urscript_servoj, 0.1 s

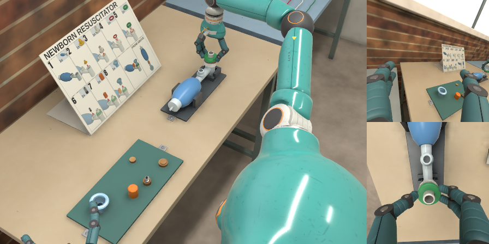R joints 71 114 -57 74 113 -84 -4, 406 -652 918, 1 0 -100, 98 -21 1, 37, tips 0 -26 145, 12 28 146, -12 29 146. L joints 14 72 31 143 -109 31 -63, 467 215 1073, 77 -64 -7, -62 -77 15, 126, tips 0 75 145, 12 -74 147, -12 -74 147. Torso joints 377. Base. Camera 52 631 1919, 24 -66 -71, -94 -34 1
servoj([1.2448, 1.9903, -1.0006, 1.2884, 1.9758, -1.4648, -0.0775]) # right
rq_move(179) # right
set_thumb([0.000, -0.026, 0.145]) # right
set_index([0.012, 0.028, 0.146]) # right
set_middle([-0.012, 0.029, 0.146]) # right
servoj([0.2484, 1.2511, 0.5366, 2.4906, -1.8977, 0.5359, -1.1056]) # left
rq_move(0) # left
set_thumb([0.000, 0.075, 0.145]) # left
set_index([0.012, -0.074, 0.147]) # left
set_middle([-0.012, -0.074, 0.147]) # left
set_torso([0.377])
set_base([0.000, 0.000, 0.0000])

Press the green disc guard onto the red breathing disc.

servoj([1.2354, 1.9903, -1.0107, 1.2969, 1.9829, -1.4438, -0.0771]) # right
rq_move(209) # right
set_thumb([0.000, 0.009, 0.127]) # right
set_index([0.012, -0.002, 0.135]) # right
set_middle([-0.012, -0.001, 0.136]) # right
